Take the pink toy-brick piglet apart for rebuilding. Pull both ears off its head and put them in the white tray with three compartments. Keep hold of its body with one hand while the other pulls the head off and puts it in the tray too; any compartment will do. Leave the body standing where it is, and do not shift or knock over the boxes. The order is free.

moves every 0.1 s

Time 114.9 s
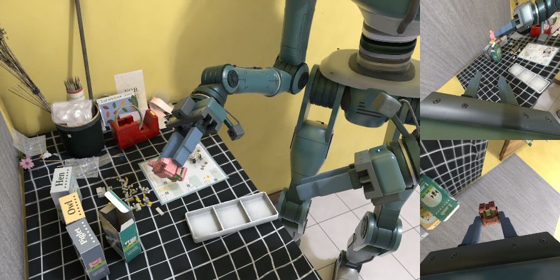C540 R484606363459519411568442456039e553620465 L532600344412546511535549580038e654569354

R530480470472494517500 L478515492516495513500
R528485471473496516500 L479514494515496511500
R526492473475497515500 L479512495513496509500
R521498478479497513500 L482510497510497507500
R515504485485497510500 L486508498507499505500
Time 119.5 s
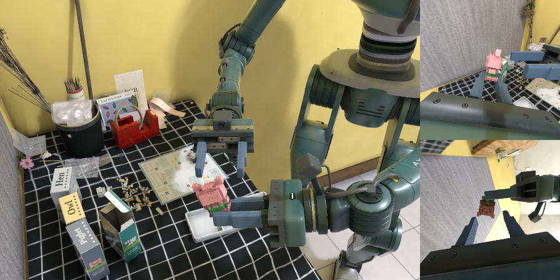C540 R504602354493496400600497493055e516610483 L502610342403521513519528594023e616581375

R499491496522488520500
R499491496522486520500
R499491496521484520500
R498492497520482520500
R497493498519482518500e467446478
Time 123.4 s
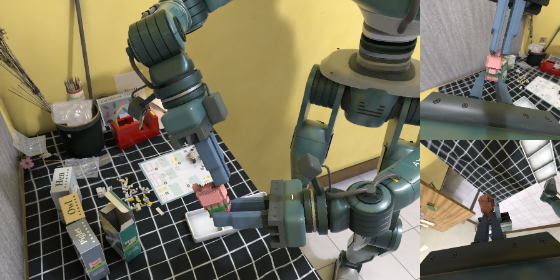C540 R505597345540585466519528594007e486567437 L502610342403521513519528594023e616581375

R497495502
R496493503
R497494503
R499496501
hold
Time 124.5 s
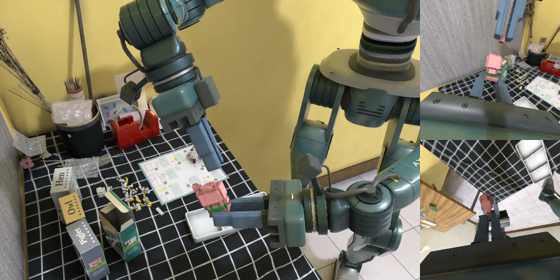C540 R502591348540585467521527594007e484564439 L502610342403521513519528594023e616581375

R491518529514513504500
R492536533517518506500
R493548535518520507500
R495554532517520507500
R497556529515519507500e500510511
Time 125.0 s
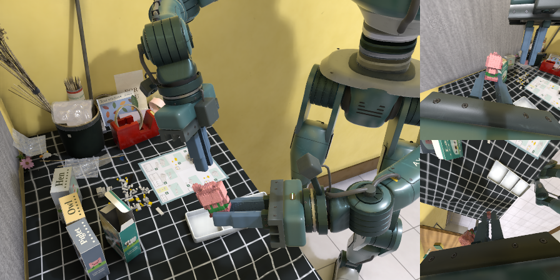C540 R498608364524595482546506589007e482568449 L502610342403521513519528594023e616581375

R498558526513517508500e501510510
R498558523511515508500
R498558519509513507500
R499556515506510505500
R500546509503506503500
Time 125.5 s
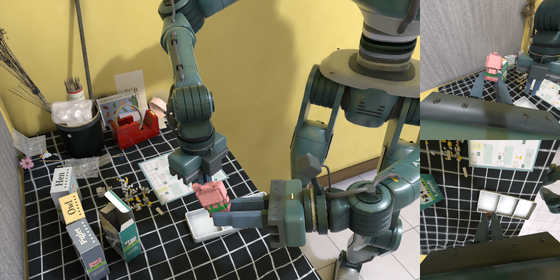C540 R497643377507600499571496571007e485576451 L502610342403521513519528594023e616581375

R500532505502503502500
R500521502501502501500
R500513501500501501500
R500507500
R500503500
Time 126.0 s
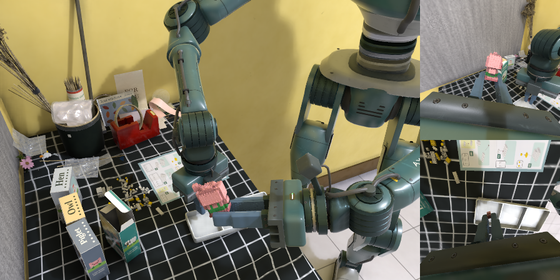C540 R497654379504600500573497568007e487580450 L502610342403521513519528594023e616581375

R500501500
hold
hold
R496507500
R493515500
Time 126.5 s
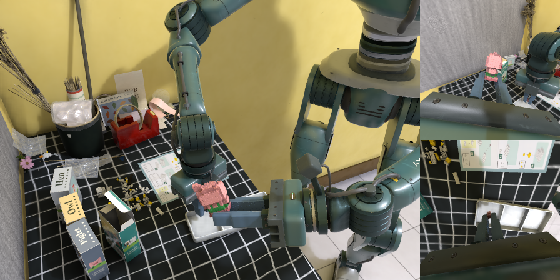C540 R496657379504600501573496568007e487580450 L502610342403521513519528594023e616581375

R494518500
R497516500
R499512500
R499508500
R500505500
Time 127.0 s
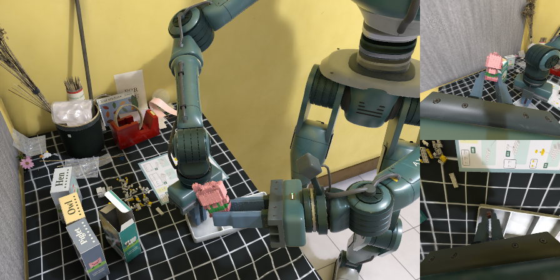C540 R494664379504600501573496568007e489583449 L502610342403521513519528594023e616581375

R500503500500500500510
R500501500500500500508
hold
hold
hold
hold
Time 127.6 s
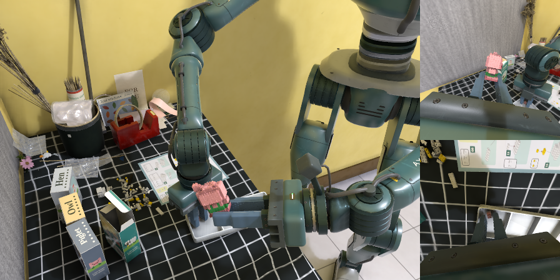C540 R494664379504600501573496568015e490584449 L502610342403521513519528594023e616581375

R500489500
R500475500500500500507
R499459498499499499500
R498447496498497498500
R497441491496493496500
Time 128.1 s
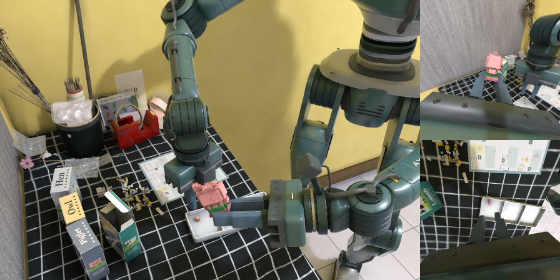C540 R494647378506600499572497570022e485577452 L502610342403521513519528594023e616581375

R496440486494490495500e489477500
R495441481492487493500
R494442478490484492500
R493444474487482492500
R493446470485481492500
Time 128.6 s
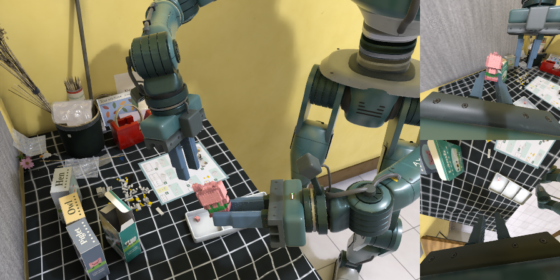C540 R490612365522596483547505588022e481567450 L502610342403521513519528594023e616581375

R495451467483479492500
R496457465481479493500
R499471470484483495500
R502485476488488497500
R504497484493494498500
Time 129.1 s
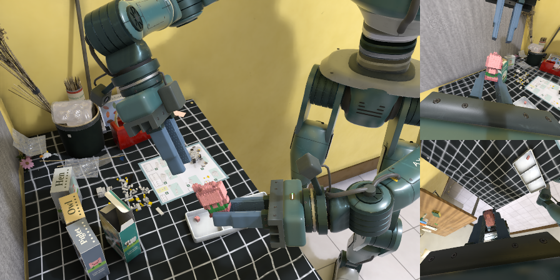C540 R490596350540586468520526594022e484564440 L502610342403521513519528594023e616581375

R503503491496497499500
R502505496
R502504498
R501502499
hold
hold
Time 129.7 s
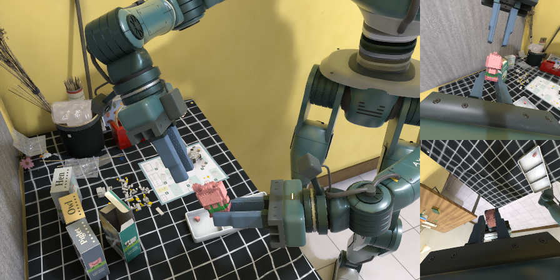C540 R491597348541585466519528594022e485565438 L502610342403521513519528594023e616581375

R503506498
R506512495
R506513495
R504509497
R503506498
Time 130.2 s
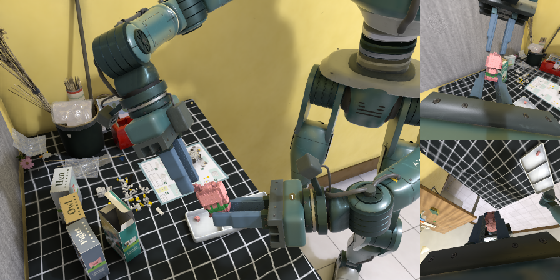C540 R493602346541585466519528594022e486567437 L502610342403521513519528594023e616581375

R502503499
R501501499
hold
R500500500500500500478
hold
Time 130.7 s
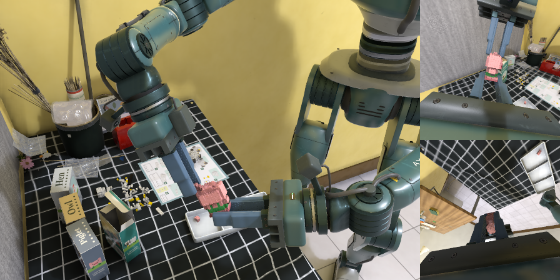C540 R493603346541585466519528594013e486567437 L502610342403521513519528594023e616581375

hold
hold
hold
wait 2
R499498501
R497495502
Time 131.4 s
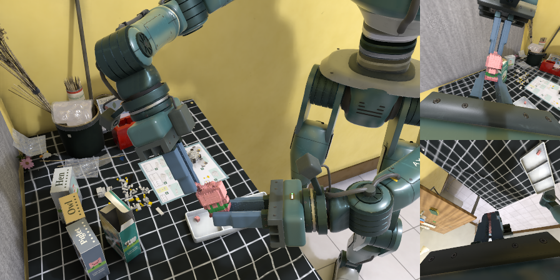C540 R493602346541585466519528594007e486567437 L502610342403521513519528594023e616581375

R497493503
R497494502
R498496501
hold
hold
hold
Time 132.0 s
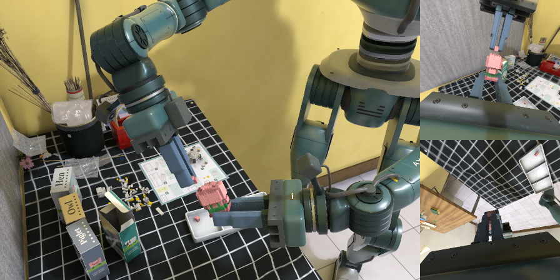C540 R492600347541585466519528594007e486566437 L502610342403521513519528594023e616581375

R496493504500501500500
R493488510502502501500e494492508
R495497518507507502500e492492513
R500514525513513503500
R504532530517517505500
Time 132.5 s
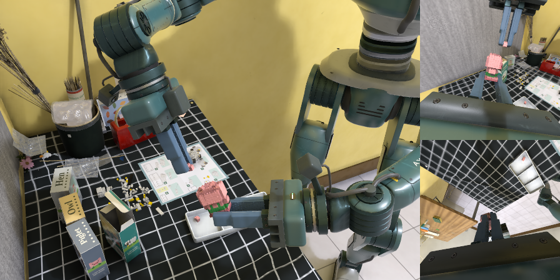C540 R490600354534589471529519594007e483564443 L502610342403521513519528594023e616581375

R507544532519520507500
R508550530518521508500
R508553527516520508500
R508555524514518508500
R508556520511516507500
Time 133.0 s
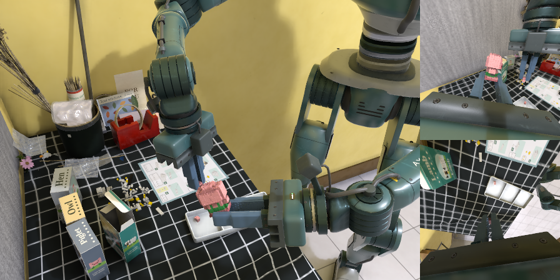C540 R494627370514599492561498580007e483571449 L502610342403521513519528594023e616581375

R507555516508513507500
R505552513506510505500
R502540508503506503500
R501528504502503502500
R500517501
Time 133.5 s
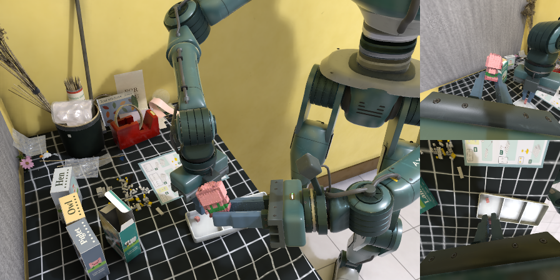C540 R497651376505600501573496568007e488580448 L502610342403521513519528594023e616581375

R501511500
R500506500
R500503500
R500502500
hold
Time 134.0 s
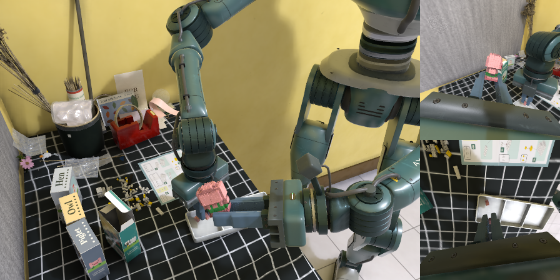C540 R497655376505600501573496568007e489581448 L502610342403521513519528594023e616581375

hold
hold
R502507499
R503514498
R503517499e504504496
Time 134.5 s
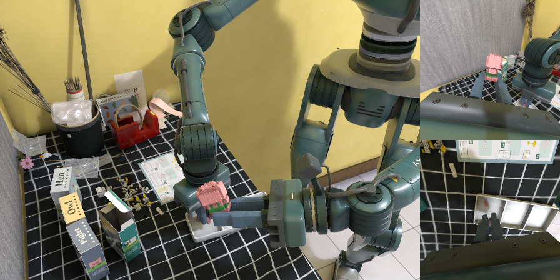C540 R498659376505600501573496568007e490583447 L502610342403521513519528594023e616581375

R501515499
R500510499
R500507500
R500504500
R500503500500500500510
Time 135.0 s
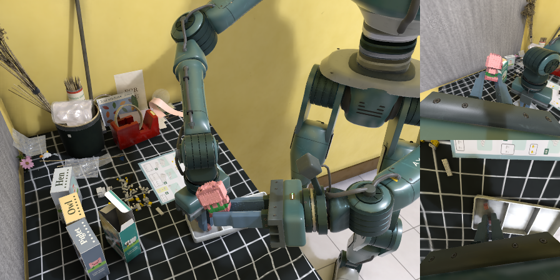C540 R498664375505600501573496568007e491584445 L502610342403521513519528594023e616581375

R500501500500500500508
hold
R500500500
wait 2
R500488500
R500474500500500500539
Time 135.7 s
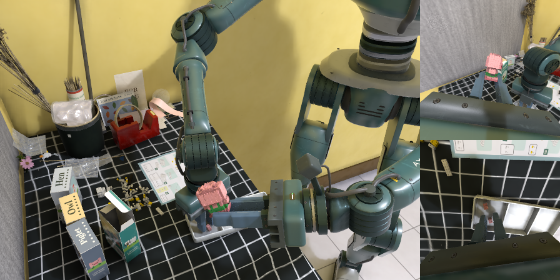C540 R498662375505600501573496568015e491583446 L502610342403521513519528594023e616581375

R499457498499502499500
R499446496498504498500
R498440491497509496500
R498439487496514493500
R497439483496518491500
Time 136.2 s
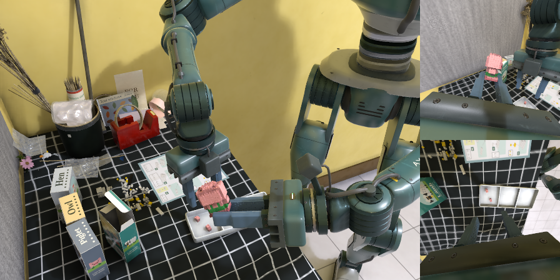C540 R497633372510599495581495558054e485574449 L502610342403521513519528594023e616581375

R496440479495521489500e494482495
R496442475495523486500e496483492
R496444472495526484500
R499450470496527482500
R500458469497525481500
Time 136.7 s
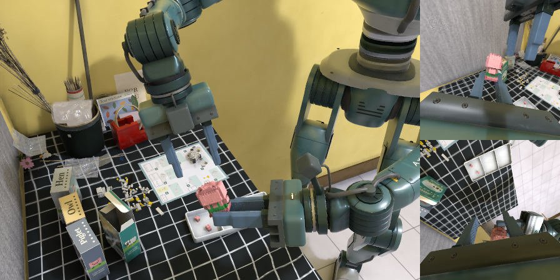C540 R495602358530593477595474518054e483566444 L502610342403521513519528594023e616581375

R501473473498520484500
R503486478499514488500
R504497485500509493500
R504503491500504497500
R503505496
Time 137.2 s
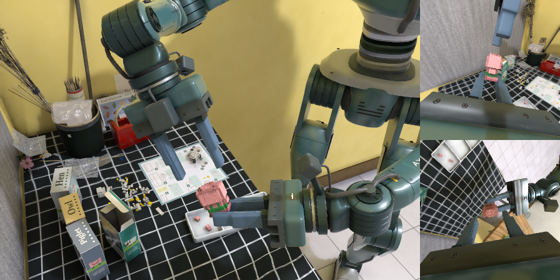C540 R497595347541585467590456496054e486566437 L502610342403521513519528594023e616581375

R502504498499501500500
hold
R500500500500500500500
hold
hold
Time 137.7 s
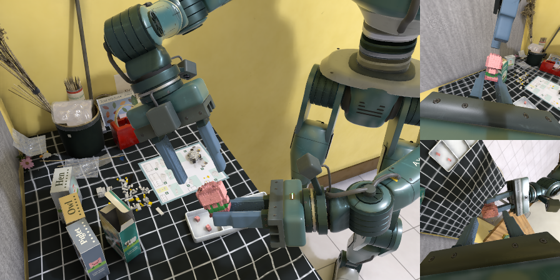C540 R497596347540585466589455495054e486567437 L502610342403521513519528594023e616581375

R504507498
R507513495
R506513495
R504509497
R502505498
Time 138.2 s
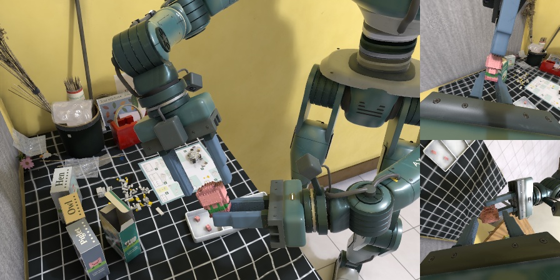C540 R500601345541585466589455495054e487569436 L502610342403521513519528594023e616581375

R502503499
R501502499
hold
hold
R500500500500500500460
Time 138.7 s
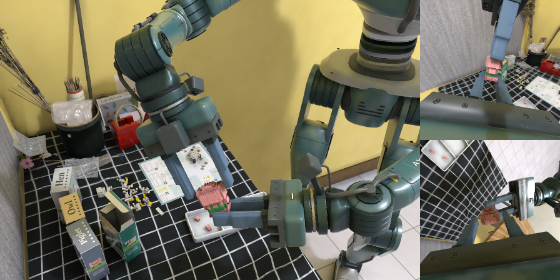C540 R500602344540585466589455495054e488569436 L502610342403521513519528594023e616581375

R500500500500500500460
R500500500500500500460
R500500500500500500460
hold
hold
R500499501
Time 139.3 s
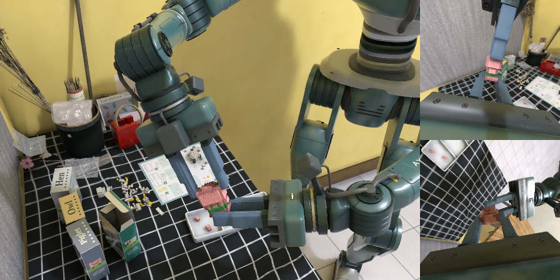C540 R500602344540585466589455495039e488569436 L502610342403521513519528594023e616581375

R499497501
R498495502
R497493503
R496492503
R497494502
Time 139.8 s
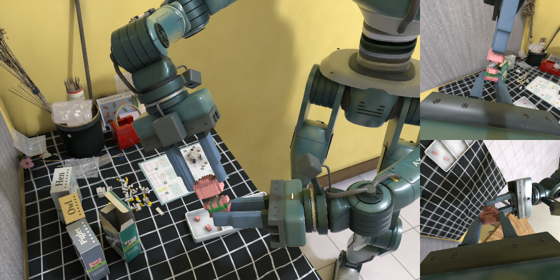C540 R499599346541585466589455495039e487569436 L502610342403521513519528594023e616581375

R497495502
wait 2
R500500500
hold
R500499501
R497494505500499501500
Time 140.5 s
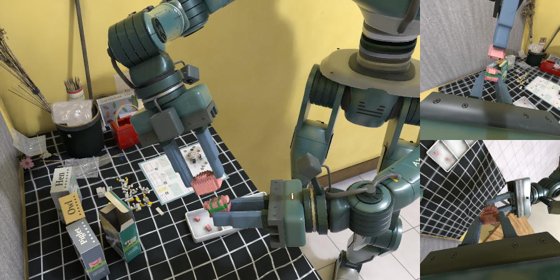C540 R498597346540585466590456495039e486568437 L502610342403521513519528594023e616581375

R496491512501498503500
R501501523502494508500
R508517534504489513500
R513532538506487516500e492502524
R516541539507486517500
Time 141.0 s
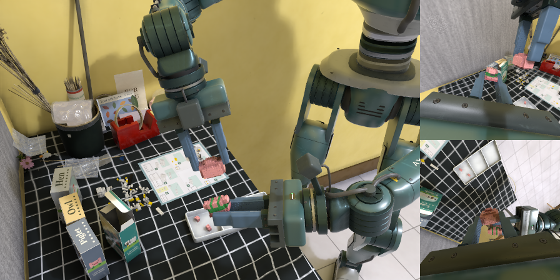C540 R501603360528593476596473507039e483568446 L502610342403521514519528594023e616581375

R516546536507486515500
R516548533507486514500
R515551529507488512500
R513552526507490510500
R512554521506491508500
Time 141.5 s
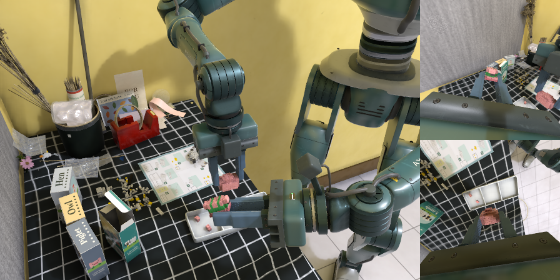C540 R509633379506600494595496529039e483574453 L502610342403521513519528594023e616581375

R509551516504493506500
R506541510503496504500
R502529505501498502500
R501518502500499501500
R500511501
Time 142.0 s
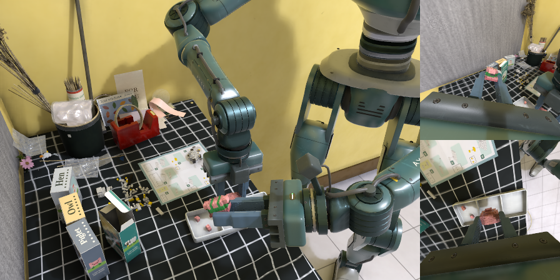C540 R512650383501600498594500535039e487581453 L502610342403521513519528594023e616581375

R501506500
R500504500
hold
hold
hold
R500507500
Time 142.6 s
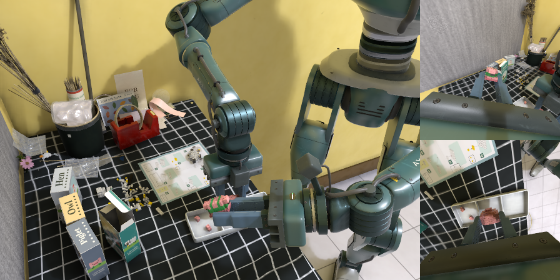C540 R512652383501600498594500535039e487582453 L502610342403521513519528594023e616581375

R500515500
R501517500
R500514500
R500510500
R500507499
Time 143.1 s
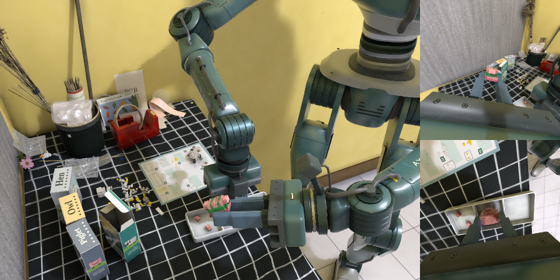C540 R512659383501600498594500535039e489584453 L502610342403521513519528594023e616581375

R500504500
R500503500500500500510
R499502500500500500508
hold
R500500500
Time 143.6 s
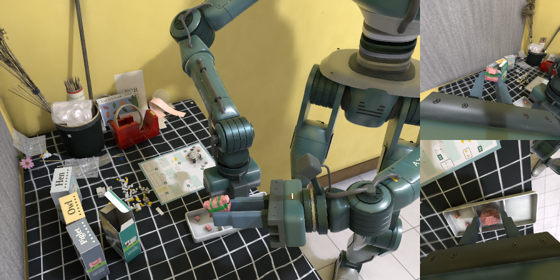C540 R512661383501600498594500535047e490585452 L502610342403521513519528594023e616581375

hold
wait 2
R500489500
R500476500500500500505e492488500
R499460498499501500500
R498449496498503498500
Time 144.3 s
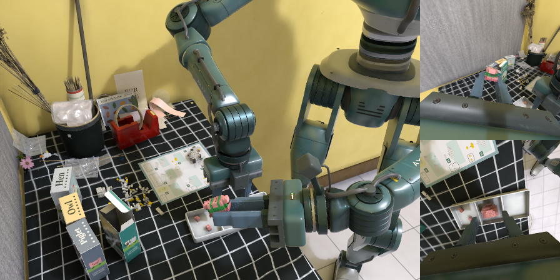C540 R512651382501600497594500535052e487581453 L502610342403521513519528594023e616581375

R495443490495505495500
R491443484491508493500
R489445478488511491500
R487447473487514488500
R486450469486515485500
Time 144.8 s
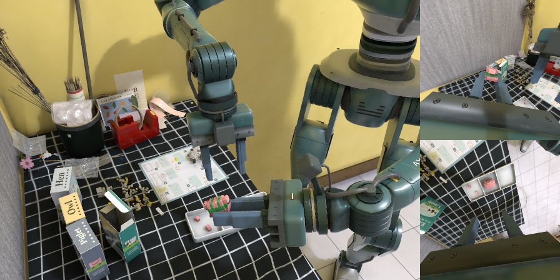C540 R507620372513597478598491518052e481571457 L502610342403521513519528594023e616581375

R485454465484516484500
R485460461484516482500
R487466460485515481500
R492479465488512484500
R496492473492508488500e504506491
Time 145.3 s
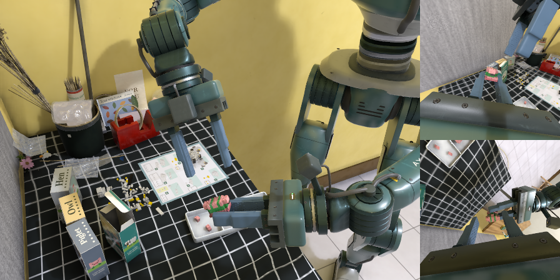C540 R500600352532579448592461498052e482571455 L502610342403521513519528594023e616581375

R499500483496504494500e503503492
R501503490498502498500
R502503494499501499500
R502503497
hold
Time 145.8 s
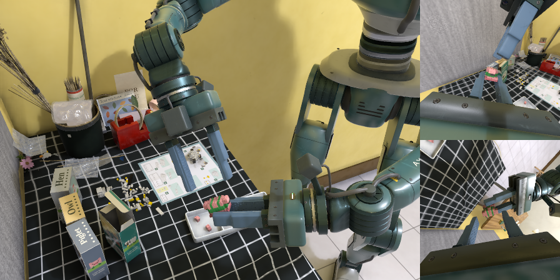C540 R500601347535575443589455495052e483573452 L502610342403521513519528594023e616581375

hold
hold
R503506496
R507512492
R507512492
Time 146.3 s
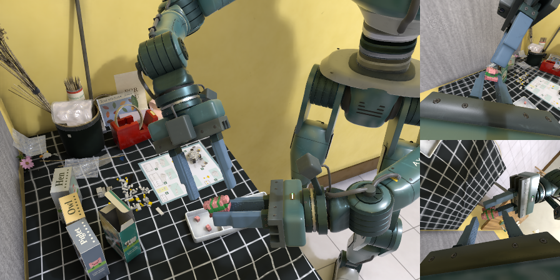C540 R502604344535575443589455495052e484574450 L502610342403521513519528594023e616581375

R505509494
R502506496
R501504497
hold
hold
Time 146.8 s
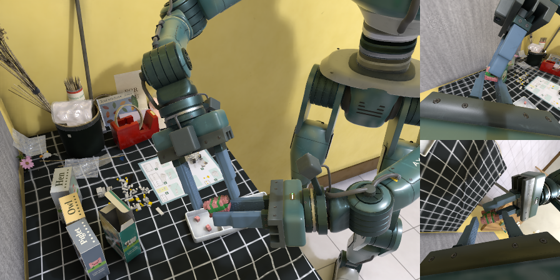C540 R503607343535575443589455495052e485575448 L502610342403521513519528594023e616581375

R500499500500500500460
R500499500500500500460
R500500500500500500460
R501500500500500500460
hold
hold
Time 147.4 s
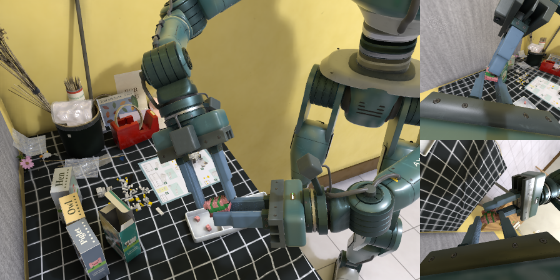C540 R503607343534575443589455495039e485575448 L502610342403521514519528594023e616581375

L500500500500500500518
hold
hold
hold
hold
hold
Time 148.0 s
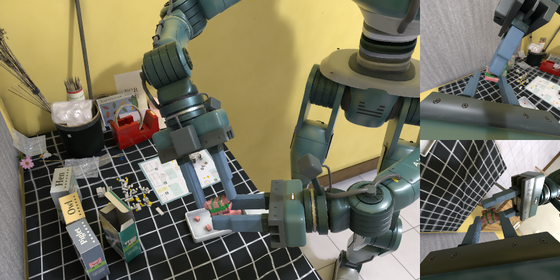C540 R503607343534575443589455495039e485575448 L502610342403521514519528594041e616581375

R497495502 L505499498
R492485506 L516496497
R485480514502503500500 L526494496
R477482524507507500500 L532493496
R468493533512513500500 L529494497
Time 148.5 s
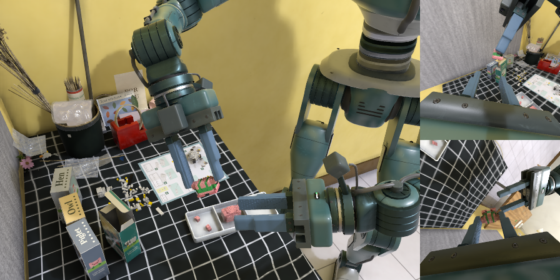C540 R497600349531577445589456489039e482571453 L512608340403521513519528594041e630586369

R462509539516520500500 L523496497
R461523541518525500500 L514496499
R461530540518526501500 L506498499
R462534538517526503500
R462537535515527504500 L500500500
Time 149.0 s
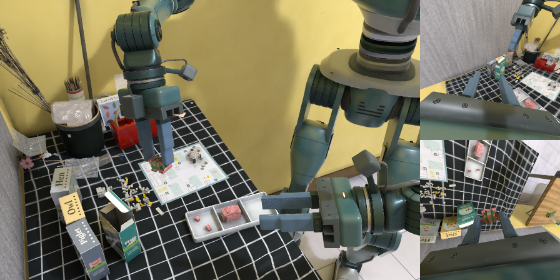C540 R475611370509593463573469439039e479566465 L519607339403521514519528594041e638587367

R462539533513527505500
R462540531512526506500e500500506
R462542528510524506500
R461542525509523507500
R461544520507522507500
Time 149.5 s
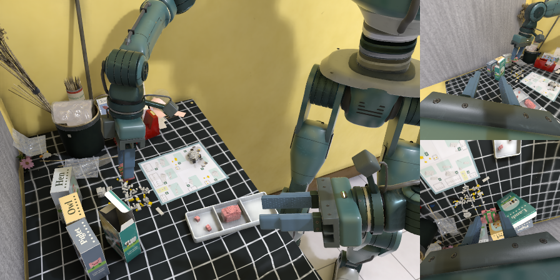C540 R456631386488598483541489409039e479568467 L519606339403521514519528594041e638587367

R460544514505519507500
R465539508504513506500
R473530503503508504500
R482519498501504502500
R489511496
